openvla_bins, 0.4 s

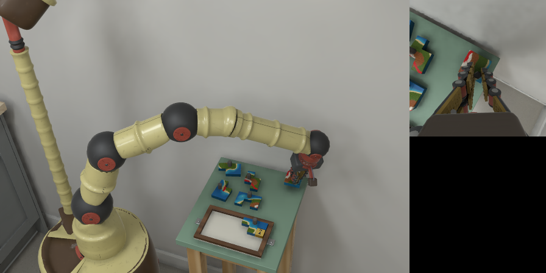R 322 137 1740, -3 41 91, 99 -13 9, 13. Camera 1313, -5 -76 -65

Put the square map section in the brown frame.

99 126 99 130 165 159 0
